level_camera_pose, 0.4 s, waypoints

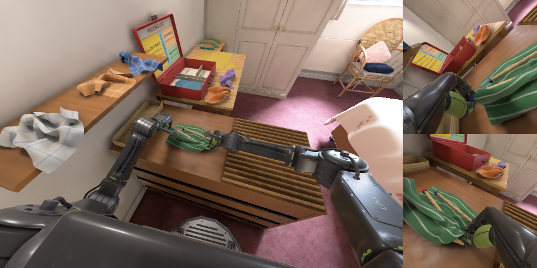R 53 593 423, -36 93 5, 14 0 99, 0, tips 15 37 125, 21 51 126, 3 47 126, -12 47 122, -28 49 109. L -177 526 481, -10 96 28, -28 24 -93, 8, tips 14 -34 124, 21 -62 127, 4 -54 124, -13 -52 122, -28 -54 109. Base. Head 12 50. Camera 1315, 0 77 64, 100 0 0
R513648356464593505514500599000t500500500i500500500m500500500r500500500l500500500 L456631370490596528472524407008t500500500i500500500m500500500r500500500l500500500 B500500500 E500500

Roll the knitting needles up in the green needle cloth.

R514648356461592505510499599000t500508498i499494498m501497498 L455632362489596527480525405000t502489497i499511497r500499500l500499500 E499500
